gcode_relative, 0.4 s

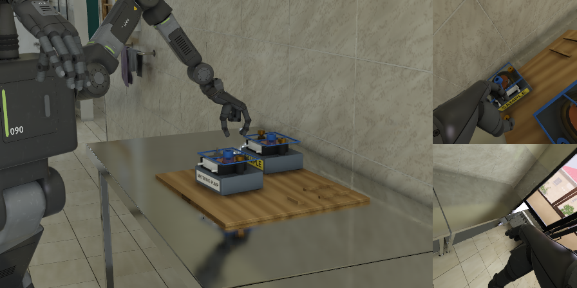R 461 -198 452, 0 0 -100, 100 0 0, 96, tips 15 -12 123, 21 106 124, 4 106 125, -13 107 122, -28 104 102. L 114 722 142, 1 0 -100, -47 -88 -1, 38, tips 15 -20 124, 24 -74 125, 6 -73 125, -10 -40 66, -22 -39 60. Camera 1436 -937 616, -63 74 -23, 77 64 -2

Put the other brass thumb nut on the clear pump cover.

T1 G91 G1 X1.1 Y0.4 Z-0.3
T2 G91 G1 X-19.0 Y21.4 Z-13.1 A-0.5 B-0.1 C28.2 S38.3
